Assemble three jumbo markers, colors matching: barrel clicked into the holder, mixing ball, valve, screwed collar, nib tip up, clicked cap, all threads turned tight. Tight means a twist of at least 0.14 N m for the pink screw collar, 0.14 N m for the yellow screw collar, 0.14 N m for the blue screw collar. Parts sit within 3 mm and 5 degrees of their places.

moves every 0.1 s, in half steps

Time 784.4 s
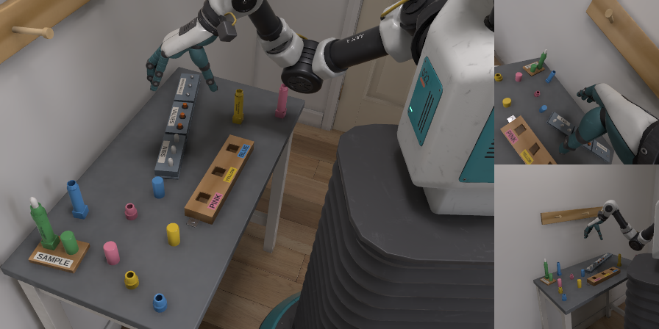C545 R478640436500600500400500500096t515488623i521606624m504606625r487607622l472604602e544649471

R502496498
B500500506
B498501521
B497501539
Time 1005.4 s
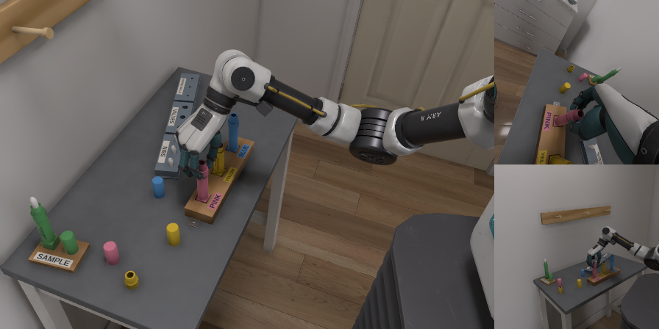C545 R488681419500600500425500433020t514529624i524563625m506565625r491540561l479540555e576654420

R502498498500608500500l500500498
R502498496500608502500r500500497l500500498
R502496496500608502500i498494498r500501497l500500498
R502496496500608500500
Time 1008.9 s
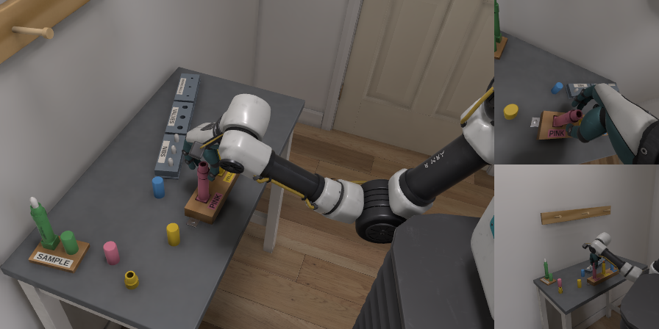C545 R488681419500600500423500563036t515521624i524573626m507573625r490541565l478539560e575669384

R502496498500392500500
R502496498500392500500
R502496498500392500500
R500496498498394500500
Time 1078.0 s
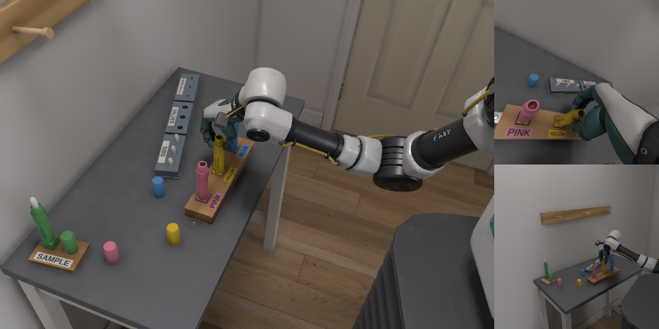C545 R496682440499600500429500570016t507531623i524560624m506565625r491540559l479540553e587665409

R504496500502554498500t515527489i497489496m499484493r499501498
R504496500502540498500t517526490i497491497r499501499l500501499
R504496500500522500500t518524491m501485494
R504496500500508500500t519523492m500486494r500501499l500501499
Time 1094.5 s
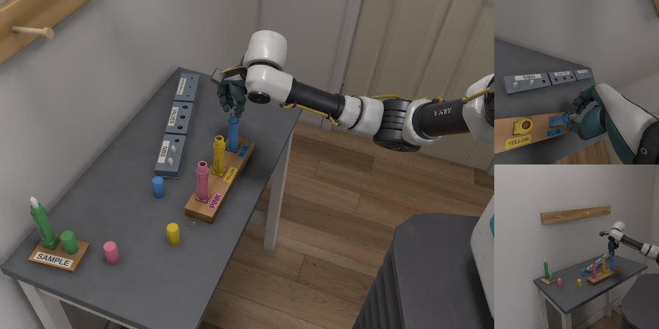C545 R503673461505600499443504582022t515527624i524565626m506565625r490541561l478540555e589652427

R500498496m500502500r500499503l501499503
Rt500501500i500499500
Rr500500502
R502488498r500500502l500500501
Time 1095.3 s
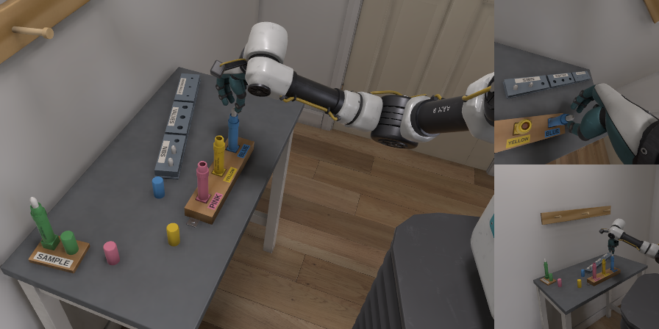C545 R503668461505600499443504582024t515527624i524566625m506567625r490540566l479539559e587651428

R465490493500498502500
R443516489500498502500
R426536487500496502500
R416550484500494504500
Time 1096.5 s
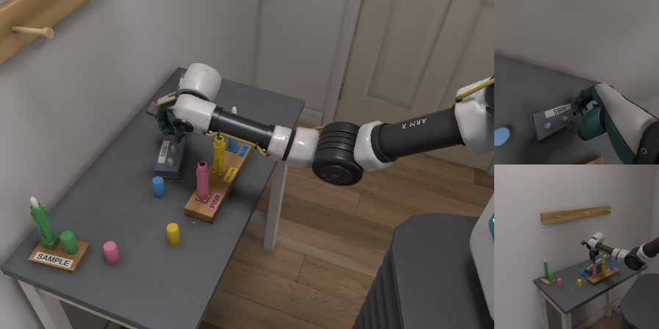C545 R467691456501600500437501577024t515527624i524566625m506567625r490540566l479539559e555651403

hold
R502496500500500502500
hold
hold
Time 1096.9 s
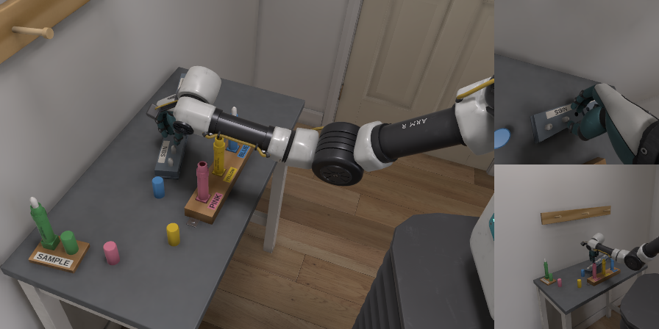C545 R467692456500600499436500577024t515527624i524566625m506567625r490540566l479539559e555652403

R504498498502500500500
R504502498
R504508498
R504512498
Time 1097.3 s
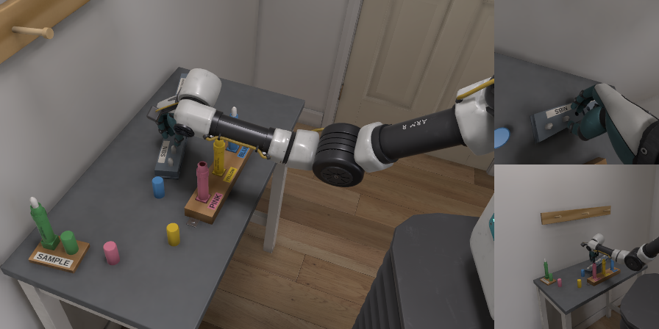C545 R467693456500600500436500577024t515527624i524566625m506567625r490540566l479539559e555652403

R504518498
R502522498
R502526498
R502526498
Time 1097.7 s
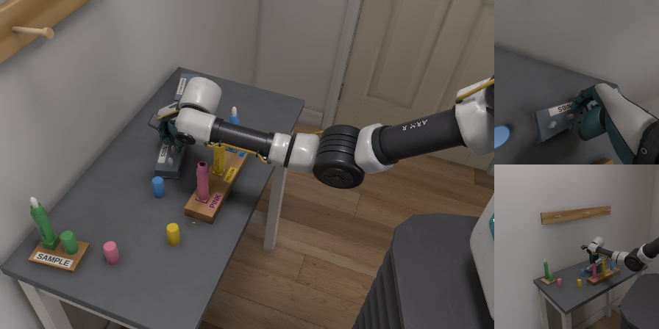C545 R467698456500600500436500577024t515527624i524566625m506567625r490540566l479539559e556652402

R502520498
R502512498
hold
R502498498
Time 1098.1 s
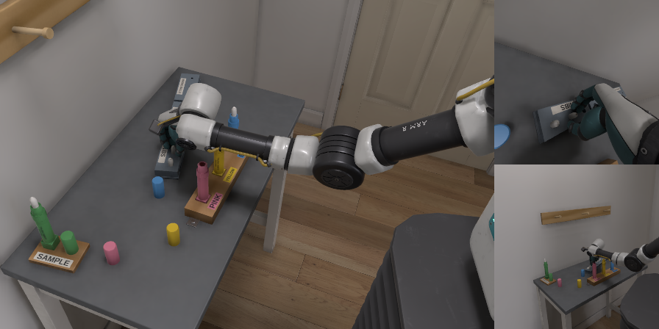C545 R467701456500600500436500577024t515527624i524566625m506567625r490540566l479539559e555653402

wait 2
Rt500504500i500496500m500495500
hold
Rt500504500i500496500m500495500
Rt500503500i500496500m500495500
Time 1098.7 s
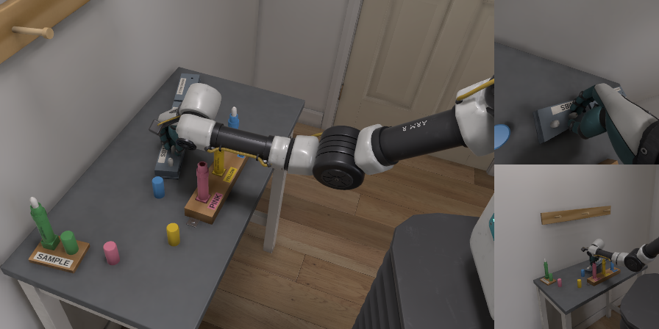C545 R467701456500600500436500577016t515531624i524562625m506562625r490540566l479539559e555653402

Rt500503500i500496500m500495500
Rt500503500i500495500m500495500
Rt500504500i500495500m500495500
Ri500495500m500495500
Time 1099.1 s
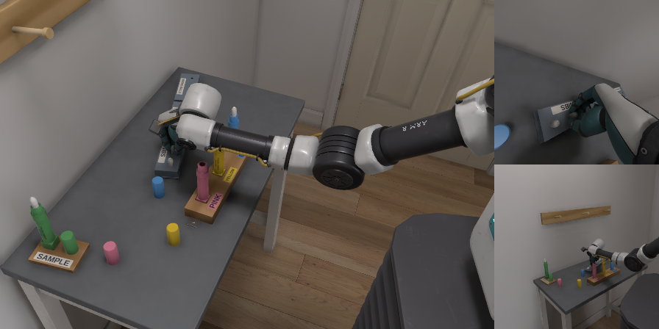C545 R467701456500600500436500577008t515534624i524558625m506557625r490540566l479539559e555653402

Rt500504500i500495500m500495500
Rt500502499i499499499m500499499
Rt501506498i499498499m500499498r500501498l500501498
Rr500500497l501500497
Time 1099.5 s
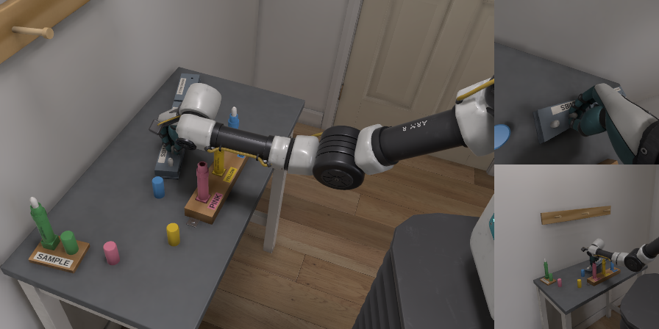C545 R467701456500600500436500577005t515535624i524556625m506554625r490540566l479539559e555653402

R502488498t501507498i499496499m500497499
R502472498m500496499r500500497l500500498
R508454495r500500497l500500498
R517440490
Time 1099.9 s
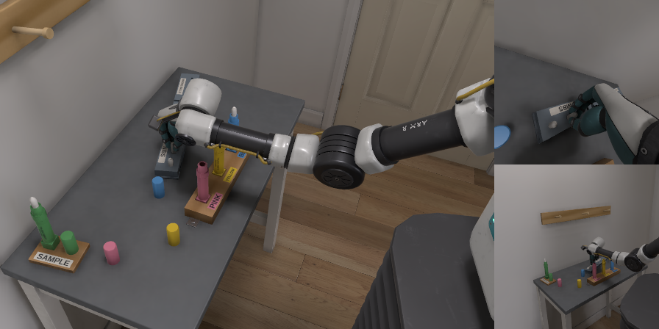C545 R467697456500600500436500577003t515536624i524556626m506553625r491540562l479539556e556653402

R533428483t500506499r500501498l500501498
R550418473
R565416464
R573416459m500498499r499501499
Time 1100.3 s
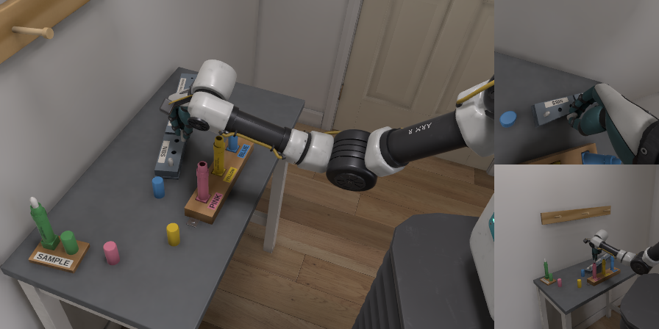C545 R474684452500600501436499577004t515536624i524555626m506553625r491541560l479540554e564657405

R573420461
R569426462
R563438466
R555450469
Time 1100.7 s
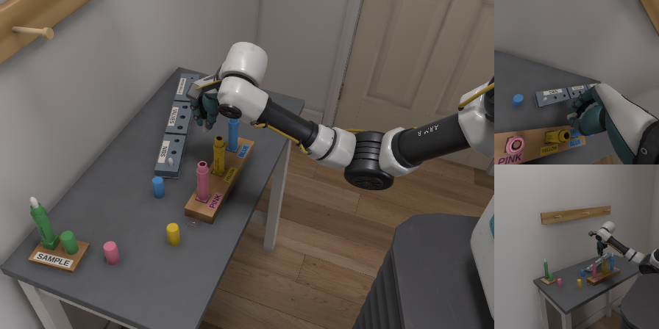C545 R490668444500600501436499577004t515536625i524555626m507554625r490541559l478540554e573660409

R542466476
R529482483
R515494491
hold
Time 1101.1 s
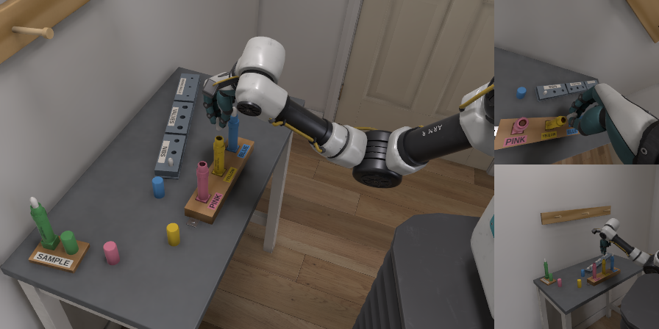C545 R496664441500600500436500577004t515536625i524555626m507554625r490541559l478540554e577661410

R502496498
hold
hold
R504498498499500506500
R504500498499500508500
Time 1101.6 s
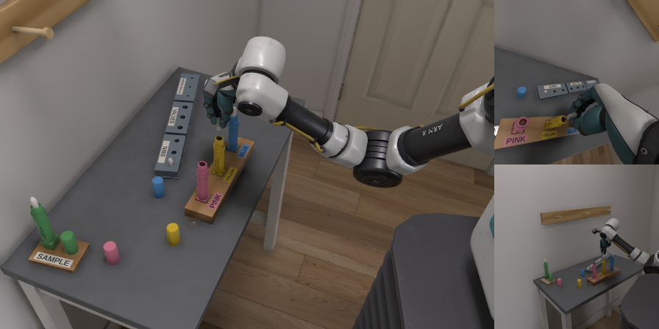C545 R496664441499600500436500577004t515536625i524555626m507554625r490541559l478540554e578661411

R506506497499498506500
R504510496
R502514498500500502500
R500516498
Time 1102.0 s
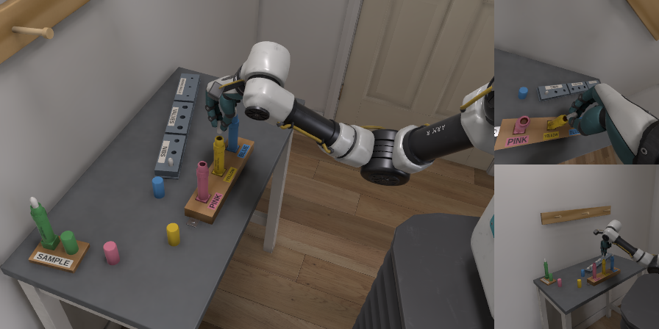C545 R496667440496600499436498577004t515536625i524555626m507554625r490541559l478540554e582662412

R500518498
R500516498
R502514498
R502508498
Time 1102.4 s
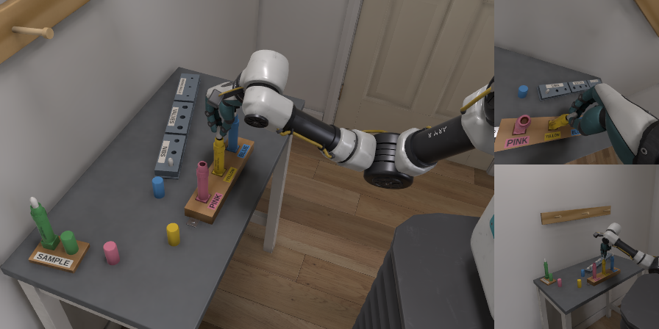C545 R496671441496600499436498577004t515536625i524555626m507554625r490541559l478540554e583663411

hold
hold
hold
R502500498
R502504498
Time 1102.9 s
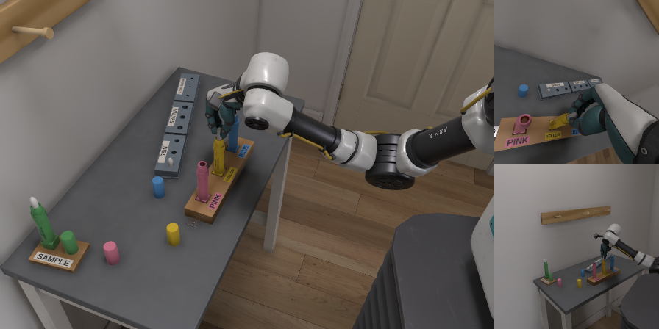C545 R496672441496600499436498577004t515536625i524555626m507554625r490541559l478540554e584663411

R502506496
R500504498
R500502498
hold
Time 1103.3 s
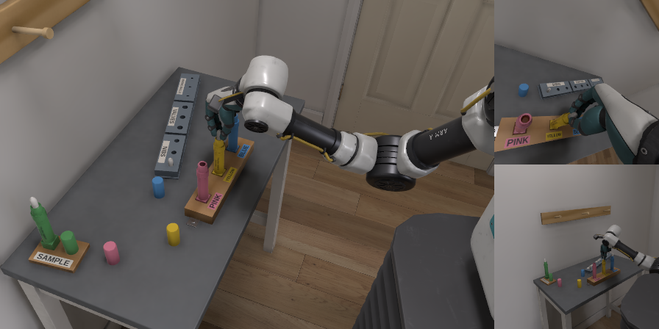C545 R496673440496600499436498577004t515536625i524555626m507554625r490541559l478540554e584663410

hold
hold
Rt501503499i500498499m500499499
Rt500499500i500499500m500499500
Rt500498500i500502500m500502500
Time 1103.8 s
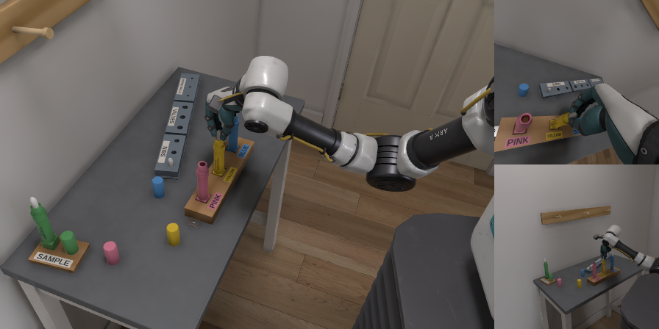C545 R496673440496600499436498577005t515535625i524556626m507554625r490541559l478540554e584663410

Rt500496500i500504500m500504500
Rt500491500i501511500m500513500r500500502l500500501
Rt500492500i500510500m500512500r500499504l500499503
Rt500496500i499506500m500508500r500499505l500499504
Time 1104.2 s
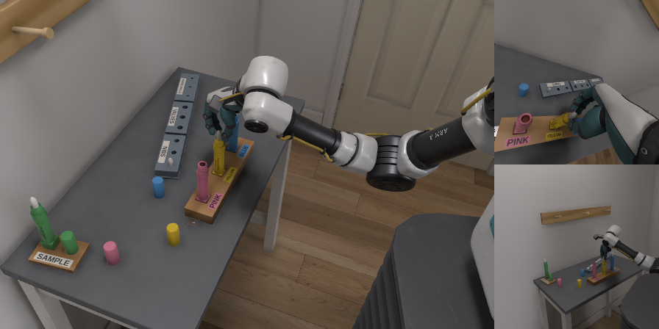C545 R496673440496600499436498577022t515527625i525565626m507564625r490541561l478540555e584663410

Rm500502500r500499504l501499504
Rt500501500r500500502
Rr500500502
Rl500500501
hold
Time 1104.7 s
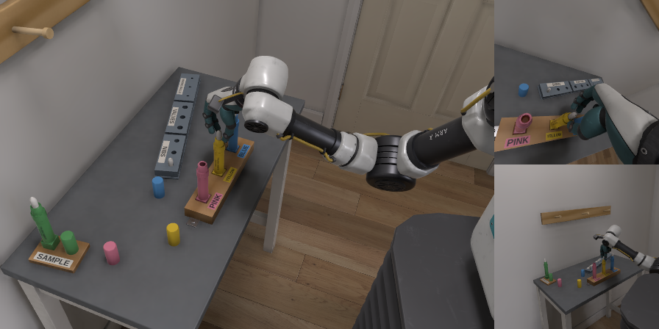C545 R496673440496600499436498577024t515527625i523566626m507566625r490540566l479539559e584663410

R502488498
R502474498
R500462496
R495458492500496500500
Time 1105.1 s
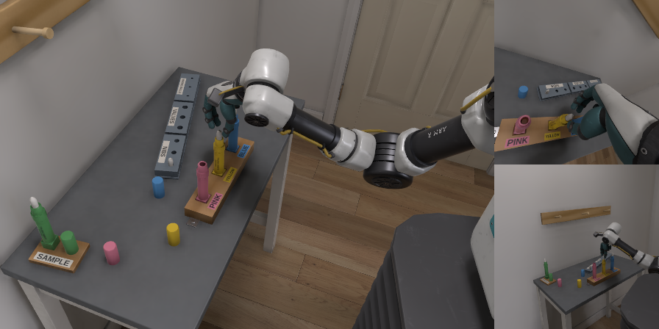C545 R496669440496600499436498577024t515527625i523566626m507566625r490540566l478539560e583662411

R485472487500494500500
R468492479500490498500
R449518472502486498500
R435534474502482498500
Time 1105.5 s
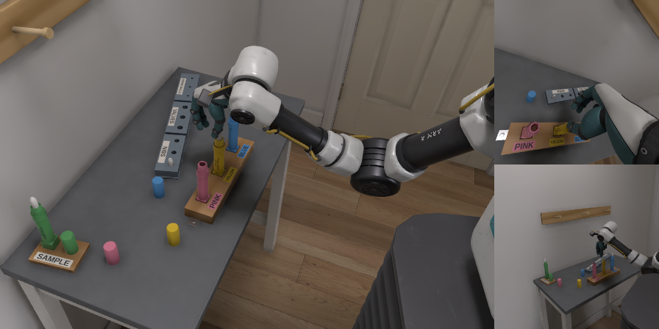C545 R489669436497600499430498571024t515527625i523566626m507566625r490540566l478539560e576663406

R428548486502480498500
R428554501502478498500
R431556516502478500500
R436558530500478500500
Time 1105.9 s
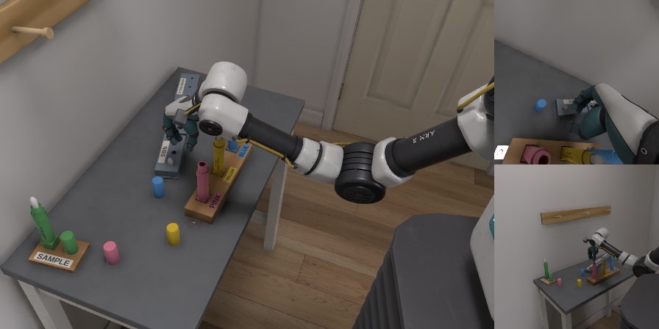C545 R474680438499600500420499560024t515527625i523566626m507566625r490540566l478539560e567661400

R447554537500480500500
R461546536502484500500
R474536526502488502500
R488526517502492502500
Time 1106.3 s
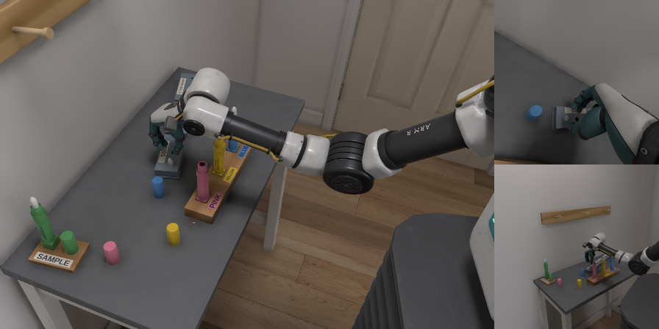C545 R466690444500600500414500551024t515527625i523566626m507566625r490540566l478539560e561656402

R497514508
R500504502
hold
R502496498500500500500
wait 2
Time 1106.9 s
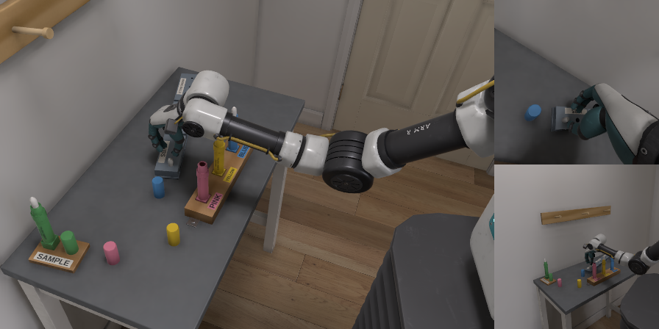C545 R466692445500600500413500550024t515527625i523566626m507566625r490540566l478539560e561656403

R504498500
R506500499
R506506499500500498500
R504512498
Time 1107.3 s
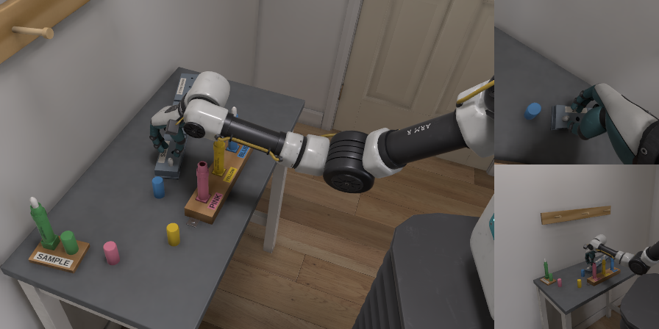C545 R467693445500600500413500550024t515527625i523566626m507566625r490540566l478539560e561656403

R502520498
R500524498
R502524498
R502522498
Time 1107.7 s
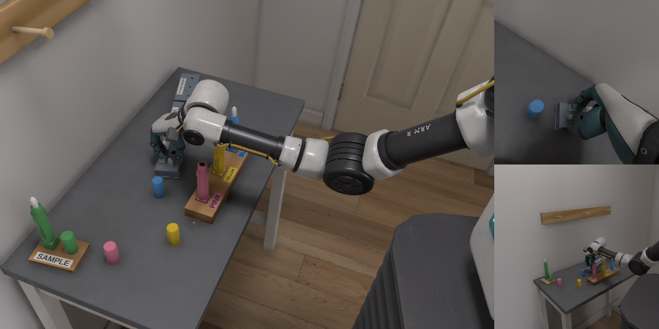C545 R466698445501600500413501550024t515527625i523566626m507566625r490540566l478539560e561657402

R502518498
R502512498
R502504498
hold
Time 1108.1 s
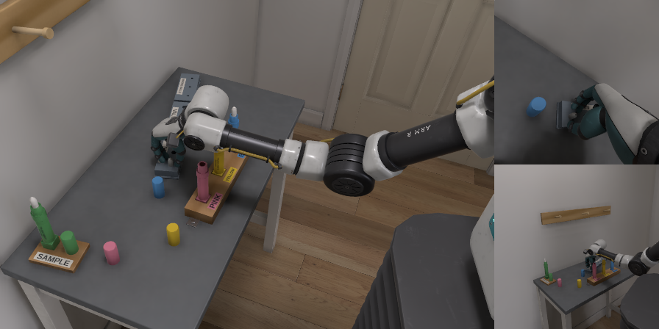C545 R466701445501600500413501550024t515527625i523566626m507566625r490540566l478539560e561657401

hold
Rt500506500i500494500m500495500
hold
Rt500506500i500494500m500495500
Rt500505500i500494500m500494500
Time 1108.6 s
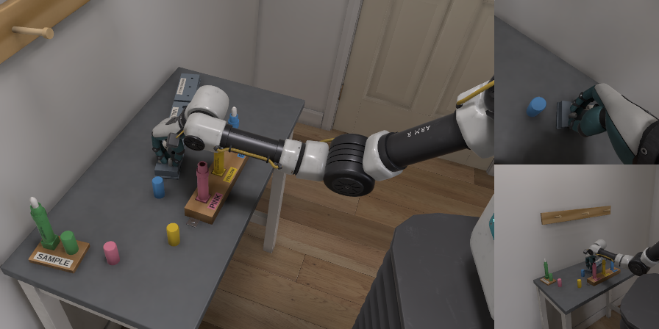C545 R466701445501600500413501550012t515533625i523560626m507561625r490540566l478539560e561657401

Rt500505500i500494500m500495500
Rt500505500i500493500m500494500
Rt500501499i500498499m500494499
Rm500494500
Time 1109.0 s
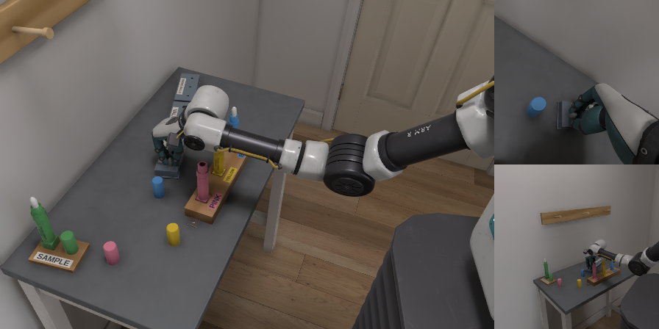C545 R466701445501600500413501550005t515535625i524556626m507554626r490540566l478539560e561657401

R502498498t501506498i499495498m500499499
Rt501510498i499494499r500500498l501500498
R502494498t500509498r500500497
R502480498m499499499l501500497
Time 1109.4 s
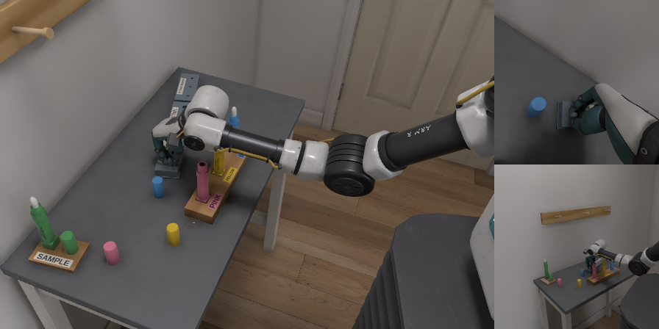C545 R466701445501600500413501550004t514537625i524555626m507556625r490540564l479539558e561657401

R504464496t501506498r500500497
R509446489m500497499l500501498
R518434480
R533424463
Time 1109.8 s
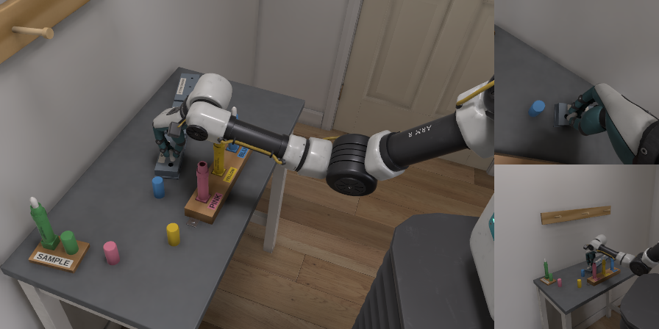C545 R469690443500600500413500550004t514536624i524555626m507555625r490540562l479540556e563658402

R543416448
R553416439500500500500t502507498r500501499l500500499
R554416435t503508498r500501498
R554424435i499494498
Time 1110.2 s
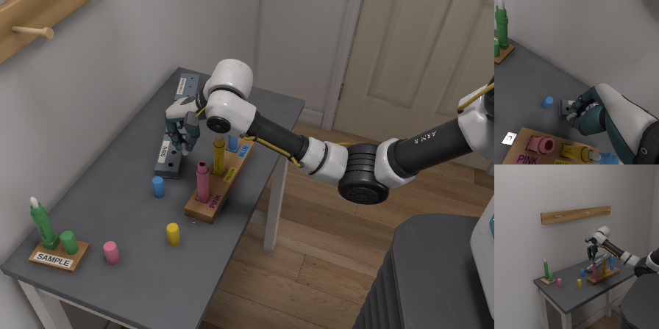C545 R479674431500600501413499550003t515536624i524555626m507555625r490541560l478540555e568662401

R551430437l500501499
R545444446t502508498r500501499
R536458457500500500500
R525476468
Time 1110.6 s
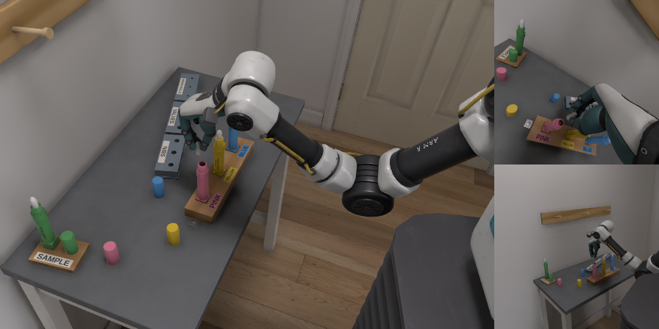C545 R487665421499600501414499550003t515536625i525555626m507555625r490542559l478541554e570664396

R516488478
R509496489
hold
R502498498
hold
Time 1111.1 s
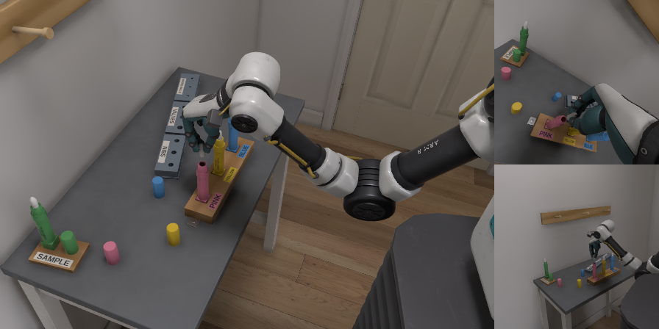C545 R488664419500600500414499550003t515536625i525555626m507555625r490542559l478541554e570665394

hold
hold
R504498498497500506500
R506500497493500511500
R506504499495500509500
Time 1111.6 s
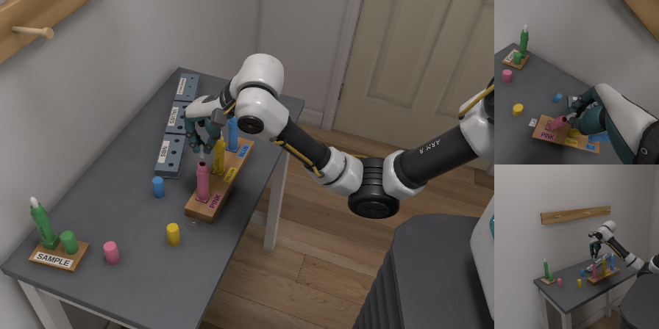C545 R488665419495600498414497550003t515536625i525555626m507555625r490542559l478541554e573666395

R504508498
R502512498
R500516496
R500516498
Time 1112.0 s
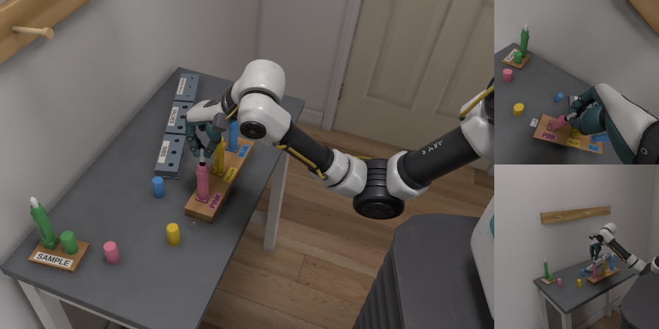C545 R488668419495600497414497550003t515536625i525555626m507555625r490542559l478541554e576667396

R502516498
R502512498
R502508498
hold
